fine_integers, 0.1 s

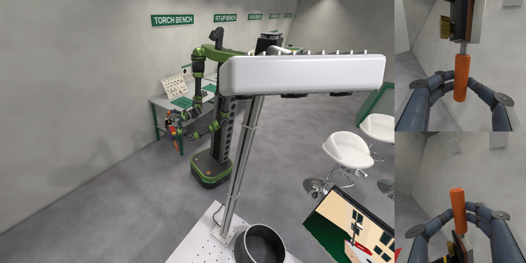R 562 78 1183, 86 -48 18, -51 -75 43, 17, tips 0 -19 144, 12 15 146, -12 16 146. L 544 -45 953, 89 -44 16, -46 -77 43, 16, tips 0 18 144, 12 -15 145, -12 -15 145. Base. Camera 1014 1164 1866, -45 -67 -59, -84 55 1
56164,7778,118290,16501,-463,17680,1721,0,-1867,14367,1152,1549,14588,-1151,1580,14568,54447,-4469,95328,16877,-12,17836,1616,0,1796,14430,1151,-1546,14474,-1152,-1514,14464,0,0,0

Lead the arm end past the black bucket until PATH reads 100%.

56136,7696,118549,16469,-511,17692,259,0,1082,12856,1151,-550,13684,-1152,-641,13539,54397,-4443,95430,16898,4,17865,142,0,-903,13131,1152,862,13318,-1151,704,13447,333,87,58
